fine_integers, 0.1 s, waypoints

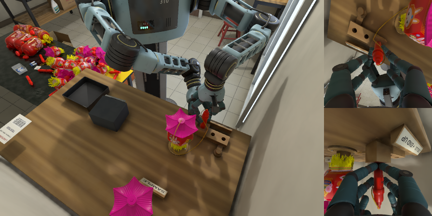R 488 95 874, 90 -3 -44, 4 100 -1, 1, tips 19 -8 130, 19 10 130, -19 15 131, -19 -14 130. L 476 101 930, -9 3 -100, -29 -96 0, 42, tips 18 29 131, 19 -29 131, -19 -26 130, -19 29 131. Base. Camera 849 -162 1465, -61 15 -78, 26 97 -1
48778,9474,87379,325,20297,-284,136,1898,-788,12998,1857,967,13048,-1857,1542,13058,-1857,-1371,12952,47576,10141,93014,-30874,4583,1438,4238,1834,2914,13106,1857,-2943,13136,-1857,-2619,13043,-1857,2889,13138,0,0,0

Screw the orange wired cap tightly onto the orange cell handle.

48938,9561,87385,246,20248,-133,0,1862,2461,10570,1857,-3379,9022,-1857,-3064,9151,-1857,2875,9389,47857,10613,93002,-29499,9454,1264,4289,1834,2935,13108,1857,-2983,13139,-1857,-2851,13068,-1857,2922,13139,3,23,3
